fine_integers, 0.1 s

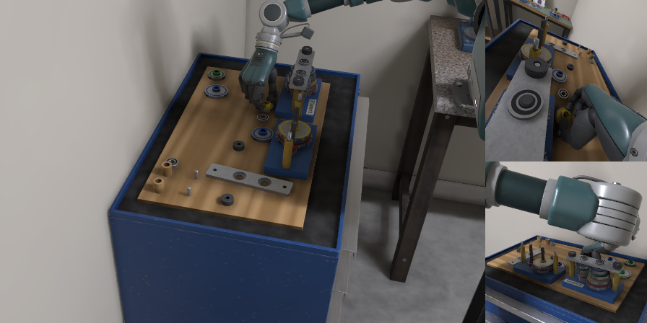R 509 -283 15, -18 9 -98, 37 93 1, 7, tips 18 30 106, 18 61 108, 6 44 72, -10 40 63, -21 39 57. Base. Camera 334 950 831, 14 -77 -62, -98 -21 3
50947,-28316,1539,-5461,-28949,-745,736,1795,3033,10635,1800,6141,10780,640,4398,7155,-974,4036,6341,-2115,3949,5689,0,0,0

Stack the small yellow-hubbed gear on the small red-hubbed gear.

50937,-28325,2355,-5457,-28949,-752,0,1994,5231,9387,2289,3942,9374,640,4398,6854,-976,4041,6140,-2015,3999,5496,-1,-11,0
